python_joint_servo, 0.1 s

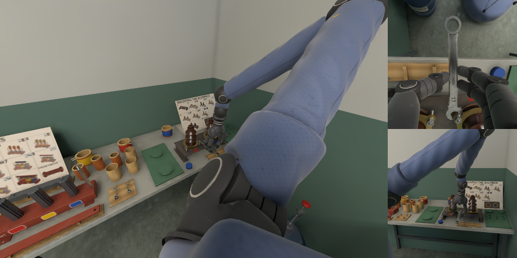R joints 36 135 -73 129 -44 16 43, 213 -728 90, 7 9 -99, 60 79 11, 11, tips 0 -16 176, 15 17 177, -15 19 177. Torso joints 613. Base. Head -68 32. Camera 84 -92 642, 32 -78 -53, -93 -38 0
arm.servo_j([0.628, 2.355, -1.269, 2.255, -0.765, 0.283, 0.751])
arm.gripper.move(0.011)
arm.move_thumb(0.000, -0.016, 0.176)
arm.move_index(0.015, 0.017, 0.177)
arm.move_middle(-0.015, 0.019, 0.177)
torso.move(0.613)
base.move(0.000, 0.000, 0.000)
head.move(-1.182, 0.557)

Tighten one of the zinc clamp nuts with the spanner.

arm.servo_j([0.626, 2.354, -1.265, 2.256, -0.767, 0.280, 0.756])
arm.gripper.move(0.000)
arm.move_thumb(0.000, 0.011, 0.162)
arm.move_index(0.015, -0.004, 0.169)
arm.move_middle(-0.015, 0.000, 0.169)
head.move(-1.180, 0.558)
